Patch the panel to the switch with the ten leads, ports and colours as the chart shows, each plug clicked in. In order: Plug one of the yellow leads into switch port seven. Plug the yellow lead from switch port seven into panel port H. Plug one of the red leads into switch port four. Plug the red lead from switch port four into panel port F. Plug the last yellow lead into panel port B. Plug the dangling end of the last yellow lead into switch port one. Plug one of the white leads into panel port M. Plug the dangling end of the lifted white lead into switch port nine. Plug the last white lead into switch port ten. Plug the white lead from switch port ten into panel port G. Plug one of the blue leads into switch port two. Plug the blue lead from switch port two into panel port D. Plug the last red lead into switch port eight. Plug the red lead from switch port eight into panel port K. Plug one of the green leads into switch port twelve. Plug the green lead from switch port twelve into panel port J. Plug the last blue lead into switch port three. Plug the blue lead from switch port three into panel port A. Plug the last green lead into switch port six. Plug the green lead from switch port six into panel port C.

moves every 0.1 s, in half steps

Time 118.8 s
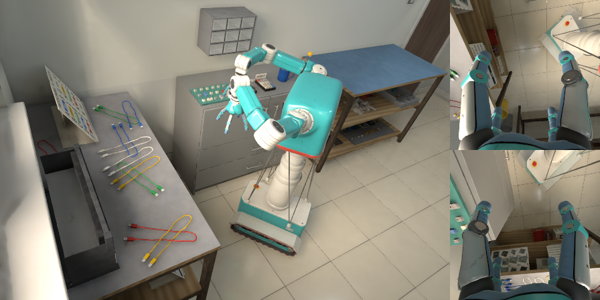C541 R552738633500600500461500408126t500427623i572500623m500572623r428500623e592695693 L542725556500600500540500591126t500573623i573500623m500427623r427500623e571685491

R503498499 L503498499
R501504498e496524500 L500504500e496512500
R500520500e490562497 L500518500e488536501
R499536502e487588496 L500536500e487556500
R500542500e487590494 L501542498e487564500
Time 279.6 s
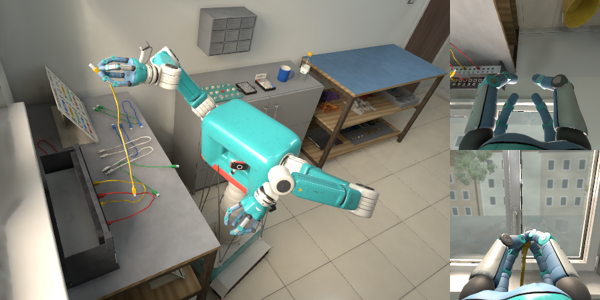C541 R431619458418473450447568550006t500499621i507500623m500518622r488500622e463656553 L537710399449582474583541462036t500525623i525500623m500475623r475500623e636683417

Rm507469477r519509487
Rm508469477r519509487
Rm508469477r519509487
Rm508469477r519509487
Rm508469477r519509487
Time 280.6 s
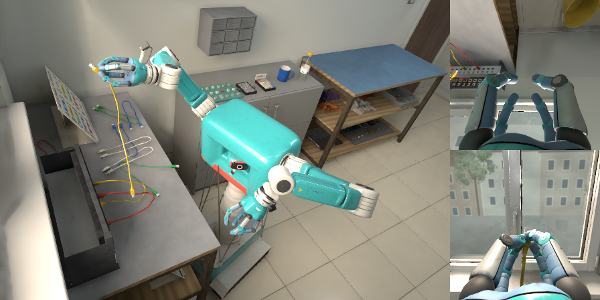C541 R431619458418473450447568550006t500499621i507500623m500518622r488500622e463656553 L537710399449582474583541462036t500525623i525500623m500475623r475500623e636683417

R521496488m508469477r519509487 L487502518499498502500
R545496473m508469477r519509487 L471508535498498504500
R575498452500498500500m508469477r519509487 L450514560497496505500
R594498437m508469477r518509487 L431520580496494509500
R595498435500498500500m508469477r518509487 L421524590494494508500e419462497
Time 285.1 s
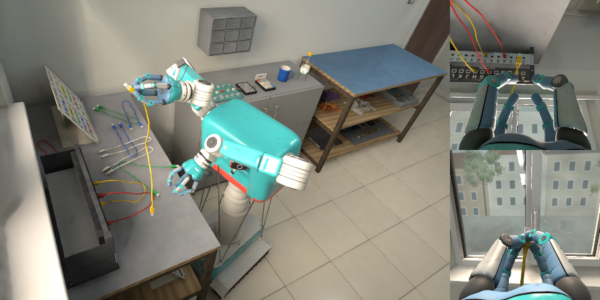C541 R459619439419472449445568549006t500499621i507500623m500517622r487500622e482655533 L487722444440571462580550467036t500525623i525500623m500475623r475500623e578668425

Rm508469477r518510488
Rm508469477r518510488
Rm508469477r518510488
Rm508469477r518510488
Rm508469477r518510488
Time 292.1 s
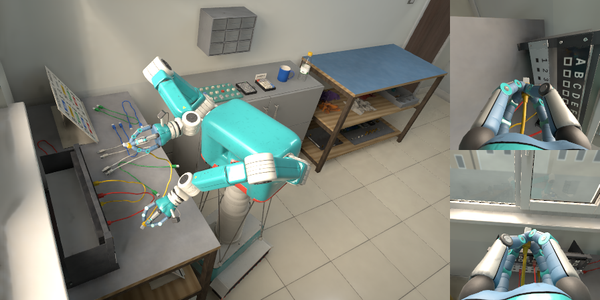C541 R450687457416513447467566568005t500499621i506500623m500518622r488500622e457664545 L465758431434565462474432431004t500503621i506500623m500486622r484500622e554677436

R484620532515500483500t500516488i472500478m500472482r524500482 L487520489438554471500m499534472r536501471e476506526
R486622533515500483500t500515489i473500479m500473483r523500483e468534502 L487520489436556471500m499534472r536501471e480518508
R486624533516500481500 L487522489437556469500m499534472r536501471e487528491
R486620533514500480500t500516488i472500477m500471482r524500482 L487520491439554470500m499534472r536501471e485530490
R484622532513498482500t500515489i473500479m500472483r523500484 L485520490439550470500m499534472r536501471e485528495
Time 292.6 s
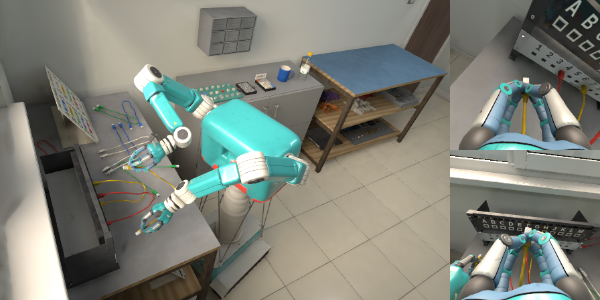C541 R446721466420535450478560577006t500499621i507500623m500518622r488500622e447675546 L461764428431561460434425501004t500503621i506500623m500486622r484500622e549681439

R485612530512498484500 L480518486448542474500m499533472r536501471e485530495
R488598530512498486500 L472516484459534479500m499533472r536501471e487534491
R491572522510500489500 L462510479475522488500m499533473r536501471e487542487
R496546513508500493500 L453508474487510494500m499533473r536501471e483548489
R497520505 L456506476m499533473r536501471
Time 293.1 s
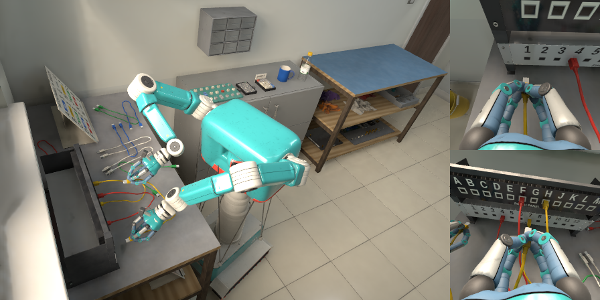C541 R442746472426548454484554582006t500499621i507500623m500518622r488500622e441685546 L452769422431559458428444541004t500503621i506500623m500486622r484500622e545691437

R501504503 L468502484m499533473r536501471
R501498503 L482500491m499533473r536501471e496522494
Lm499533473r536501471e502512492
L501496498m499533473r536501471
L501494503500502500500m499533473r536501471
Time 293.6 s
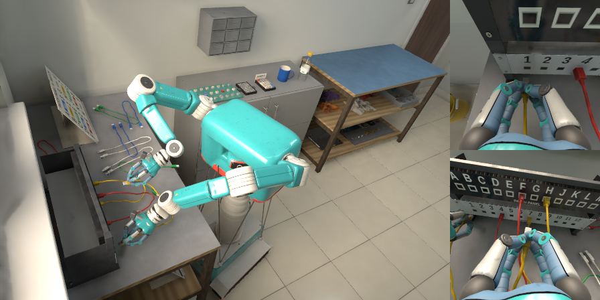C541 R442747472426549454484554583006t500499621i507500623m500518622r488500622e441685546 L447770419431559458428444541004t500503621i506500623m500486622r484500622e543695437

Lm499533473r536501471
Lm499533473r536501471
Lm498533473r536501471
Rm501472483 Lm498533473r536501471
Rm501472483 Lm498533473r536502471
Rm501472483 Lm498533473r536502471
Rm501472483 Lm498533473r536502471
Rm501472483 Lm498533473r536502471
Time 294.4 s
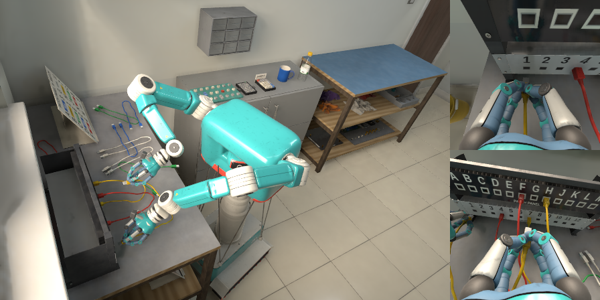C541 R442747472426549454484554583006t500499621i507500623m500518622r488500622e441685546 L447770420430559459428444542004t500503621i506500623m500486622r484500622e543695437

Rm501472483 L502498501499500502500m498533473r536502471
Rm501472483 L500500500496500507500m498533473r536502471
Rm501472483 L498502499495498511500m498533473r536502471
Rm501472483 L496500498493498514500m498533473r536502471
Rm501472483r523501484 L494500499492500516500m498533473r536502471
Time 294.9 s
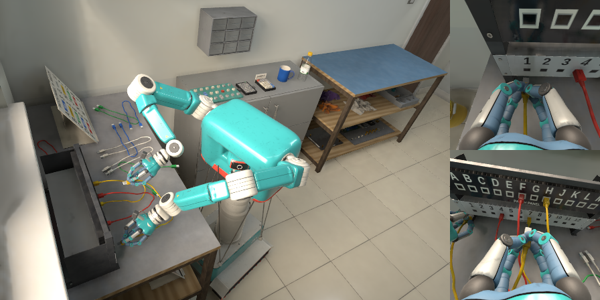C541 R442747472426549454484554583006t500499621i507500623m500518622r488500622e441685546 L446770419427552456432441543004t500503621i506500623m500486622r484500622e543698435

Rm501472483r523501484 L494502499492500516500m498533473r536502471
Rm501472483r523501484 L496502500492498516500m498533473r536502471
Rm501472483r523501484 L494500499493498514500m498533473r536502471
Rm501472483r523501484 L493500496495500511500m498533473r536502471
Rm501472483r523501484 L491498496496500507500m498533473r536502471
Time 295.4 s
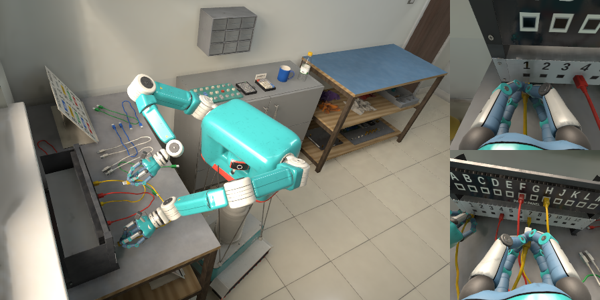C541 R442747472426549454484554583006t500499621i507500623m500518622r488500622e441685546 L444771418421539453440435547004t500503621i506500623m500486622r484500622e543705433

Rm501472483r523501484 L491496496m498533473r536502471
Rm501472483r523501484 L491496496m498533473r536502471
Rm501472483r523501484 L494496495m498533473r536502471
Rm501472483r523501484 L493498496m498533473r536502471
Rm501472483r523501484 L493498496m498533473r536502471
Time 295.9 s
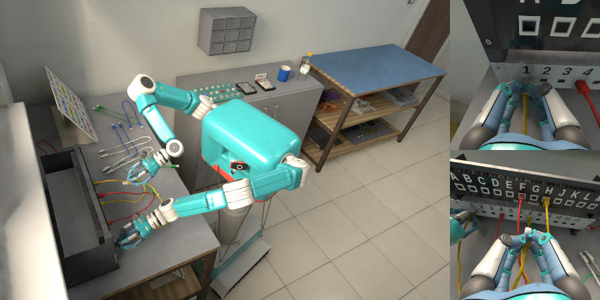C541 R442747472426549454484554583006t500499621i507500623m500518622r488500622e441685546 L442771417421538453441435547004t500503621i506500623m500486622r484500622e542707433

Rm501472483r523501484 Lm498533473r536502471
Rm501472483r523501484 Lm498533473r536502471
Rm501472483r523501484 Lm497533473r536502471
Rm501472483r523501484 Lm497533473r536502471
Rm501472483r523501484 Lm497533473r536502471
Rm501472483r523501484 L496498496m497533473r536502471
Rm502472483r523502484 L494498495m497533473r536503470
Rm502472483r523502484 L492498494m497533473r536503470
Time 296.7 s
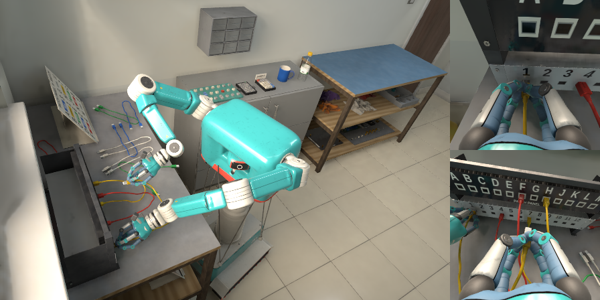C541 R442747472426549454484554583006t500499621i507500623m500518622r488500622e441685546 L441771417421538453441435547004t500503621i506500622m500486622r484500622e541708434

Rm502472483r523502484 L492498494m500534472r535500472
Rm502472483r523502484 L489498490
R500498500m502472483r523502484 L486498488
Rm502472483r523502484 L484500488499500502500
Rm502472483r523502484 L482500487
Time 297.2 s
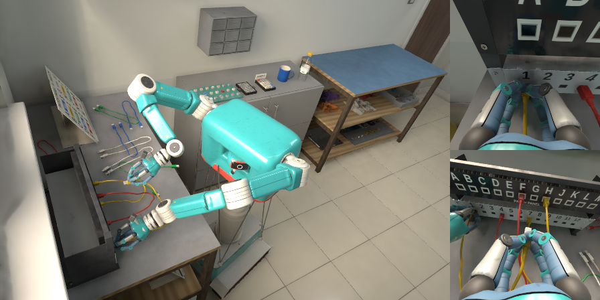C541 R442746472426548454484554583006t500499621i507500623m500518622r488500622e441685545 L439771416420538453441434547003t500503620i506500622m500486622r484500622e541709434

Rm502472483r523502484 L487500489
Rm502472483r523502484 L486500488
Rm502472483r523502484 L487500489
Rm502472483r523502484 L491500491
Rm502472483r523502484 L494500495
Rm502472483r523502484 L497498496
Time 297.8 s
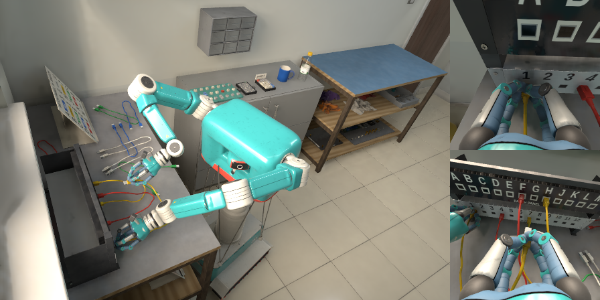C541 R442747472426548454484554583006t500499621i507500623m500518622r488500622e441685545 L439771416420538453441434547003t500503620i506500622m500486622r484500622e541709434

Rm502472483r523502484
Rm502472483r523502484
Rm502472483r523502484
Rm502472483r523502484
Rm502472483r523502484
Rm502472483r523502484
Rm502472483r523502484
Rm502472483r523502484
Rm502472483r523502484 L499498497
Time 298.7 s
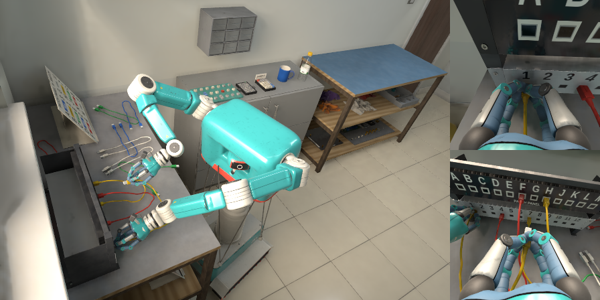C541 R442747472426549454484554583006t500499621i507500623m500518622r488500622e441685545 L439771416420538453441434547003t500503620i506500622m500486622r484500622e541709434

Rm502472483r523502484 L502498501
Rm502472483r523502484 L504496502t500480483i467500468m500533473r535500473
Rm502472483r523502484 L502496501t500491491i479500482m500523484r525500484
Rm502472483r523502484 L500498500t500508500i501500496m500505496r507500496
Rm502472483r523502484 Lt500518503i515500501m500493501r495500501
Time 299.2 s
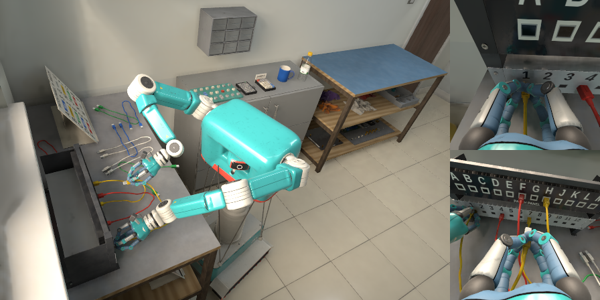C541 R442747472426549454484554583006t500499621i507500623m500518622r488500622e441685545 L439771416420538453441434547008t500507620i507500621m500485622r483500622e541709434

Rm502472483r523502484 L500496500t500517503i515500502m500492501r494500501
Rm502472483r523502484 L502496501m500492502r494500502
Rm502472483r523502484 L505496503r495500501
Rm503472483r523503484 L506496505i503500500m500499500r499500500
R504496491m503472483r523503484 L513492509
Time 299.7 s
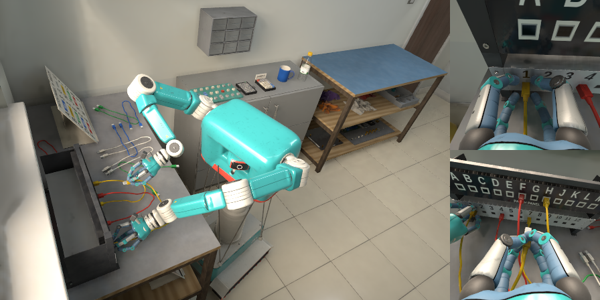C541 R442747472426549454484554583006t500499621i507500623m500518622r488500622e441685545 L440771416420537453441434547031t500522623i521500623m500478623r477500623e541708434

R514492462m503472483r523503484 L527488518
R526488430m503472483r523503484 L539482524r501500500
R537486404m503472483r523503484 L550474529
R539486390500498500500m503472483r523503484 L559464534
R536486391t500516488i472500477m503471481r524503482 L566452537
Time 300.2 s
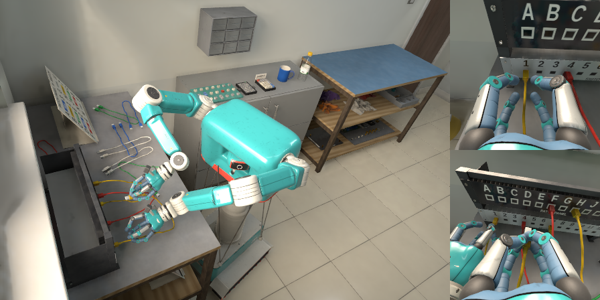C541 R450744449426549454484554583006t500499621i507500623m500518622r488500622e449687529 L453764424420537453441434547030t500522623i522500623m500478623r478500623e547699430

R528490400t500518486i469500474m503468478r527503479 L570444539
R510498418t500521483i467500469m502465474r530502475 L569442537e538428501
R491506433t500522481i465500466m500464472r531500472 L565440530501502498500t500504500i503500500m500497500r497500500e542430501
R473512442 L558436531500504496500t500508501e549432500
R454514457 L559440507499504493500t500509501
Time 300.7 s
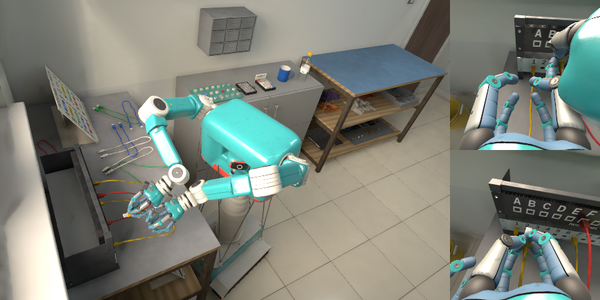C541 R451744431429550450481555582005t500500620i506500623m500518622r489500622e457692518 L470751425422541452439434544029t500519622i524500623m500476623r476500623e559682427

R504500511502502501500 L489504504499500502500t500510502
L465518503498498508500t500511502
Rt500521482
Lt500505501
Lt500503500
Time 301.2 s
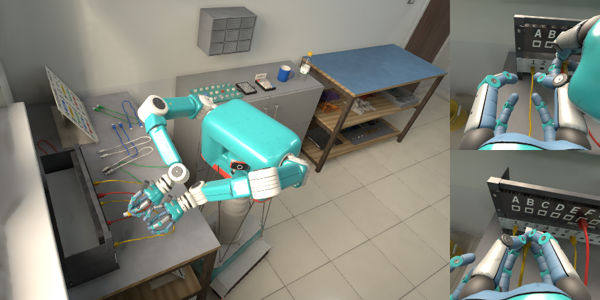C541 R452744433429550451481554582005t500500620i506500623m500518622r489500622e456692519 L468753426421538452441433544040t500528624i525500623m500475623r475500623e559683426

Lt500502500
L497496501t500501500
L506494492t500500499
L516492477t500499500
L527492460
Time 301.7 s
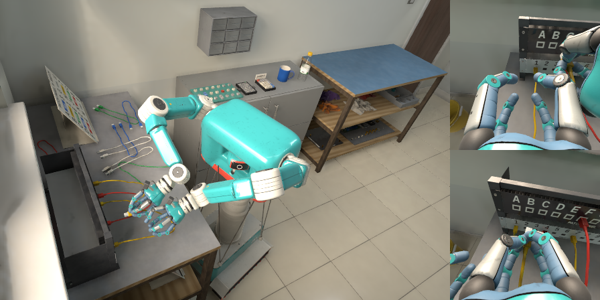C541 R452745433429550451481553582005t500500620i506500623m500518622r489500622e457692518 L470752422421538452441433545039t500528623i525500623m500475623r475500623e561683425

Rt500516487i471500476m500470480r524500481 L537490449t500498500
Rt500514489i473500479m500472483r522500483 L538480445502500496500t500497500
L537464443503502495500
L536444437503504490500
R502496501499502502500 L533426434505504485500
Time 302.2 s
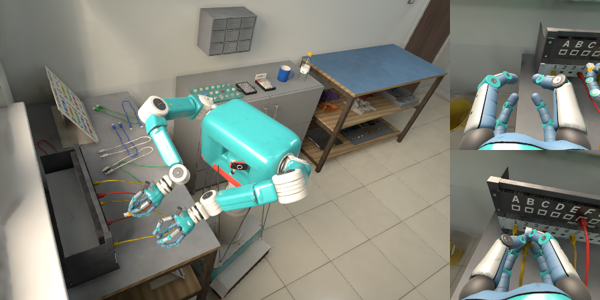C541 R452745433428550452481553582005t500500620i507500623m500518622r489500622e457692518 L480743405423544454437436544036t500525623i525500623m500475623r475500623e577677419

R503496499498506504500 L529422441505504485500e568454507
R498498495497508505500 L524428452504506487500e558472500
R479508483498506504500 L518450464504504491500e538484501
R458516477 L510466480503502495500e521490502
R458516481 L504484493
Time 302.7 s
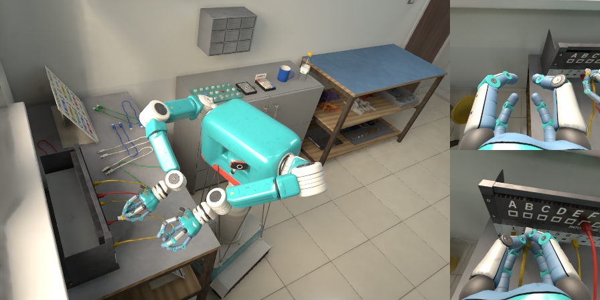C541 R446747429425547454484554583005t500500620i507500623m500518622r489500622e458695515 L485730395426553459433440544036t500525623i525500623m500475623r475500623e590669420

R473510487 L501492498
R489502495
hold
hold
hold
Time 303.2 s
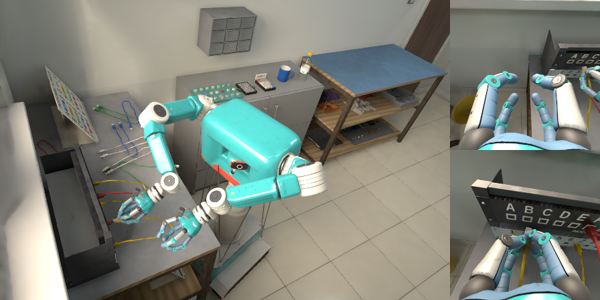C541 R444748428425547454484554583005t500500620i507500623m500518622r489500622e458697515 L485730395426553459433440544036t500525623i525500623m500475623r475500623e590668420

hold
hold
hold
R497496496505498498500
R494496495508494497500
R491496491511492496500
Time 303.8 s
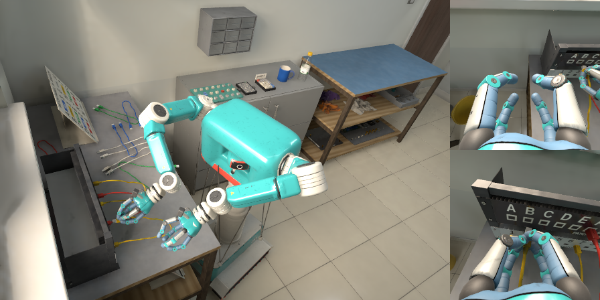C541 R443748427426549454483552584005t500500620i507500623m500518622r489500622e458697515 L485730395426553459433441544036t500525623i525500623m500475623r475500623e590668420

R488494492513494497500
R491494491512494499500
R491494491509496500500
R489496495
R489498495
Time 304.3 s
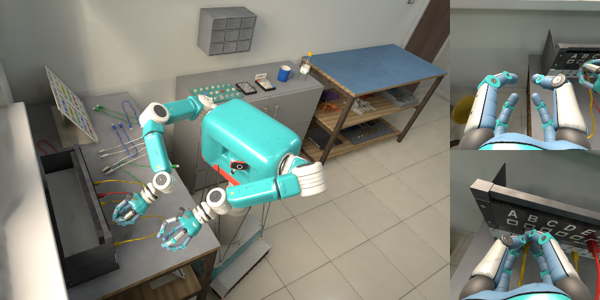C541 R440748424429554456480544587005t500500620i507500623m500518622r489500622e458698515 L485730395426553459433441544036t500525623i525500623m500475623r475500623e590668420

R491498496
R495496497
R494496499
R494496499
R495496497t500517487i470500474m500469479r525500480
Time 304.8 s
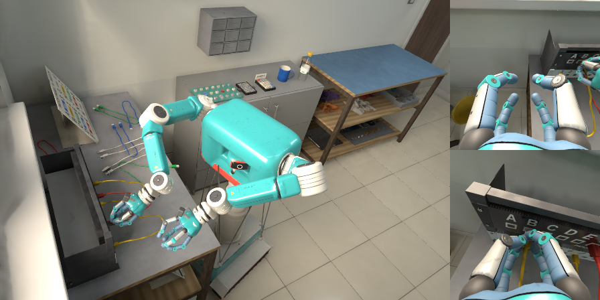C541 R438748423429554456480544587005t500500620i507500623m500518622r489500622e458698515 L485730395426553459433440544036t500525623i525500623m500475623r475500623e590668420

Rt500519484i467500470m500466475r528500476
Rt500521482i465500466m500463472r531500473
hold
hold
hold
